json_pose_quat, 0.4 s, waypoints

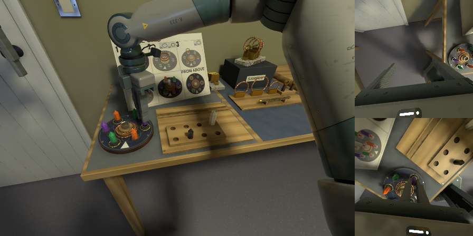R 557 13 59, 0 0 -100, -87 -49 0, 15. L 639 405 214, 0 0 -100, 0 -100 0, 128. Base. Head -12 38. Camera 139 -17 369, 77 -17 -62, -21 -98 0
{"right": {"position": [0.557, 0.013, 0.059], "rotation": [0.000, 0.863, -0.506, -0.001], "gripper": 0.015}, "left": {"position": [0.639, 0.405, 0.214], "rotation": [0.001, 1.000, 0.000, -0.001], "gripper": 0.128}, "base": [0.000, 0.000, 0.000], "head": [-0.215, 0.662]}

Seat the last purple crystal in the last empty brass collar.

{"right": {"position": [0.557, 0.013, 0.042], "gripper": 0.000}}
